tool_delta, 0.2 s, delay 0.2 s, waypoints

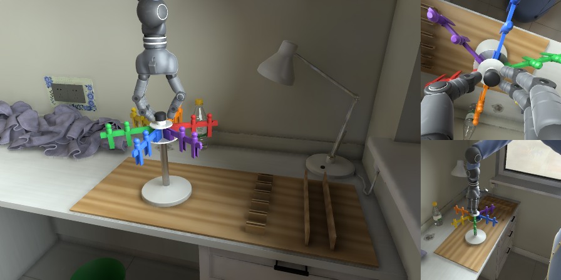R -145 276 805, 0 100 0, -100 0 3, 33, tips 0 -29 177, 15 27 178, -15 27 178. Base. Camera 558, -1 41 91, 100 1 0

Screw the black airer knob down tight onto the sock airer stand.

R500500500500500451501t500500500i500500500m500500500 B500500500
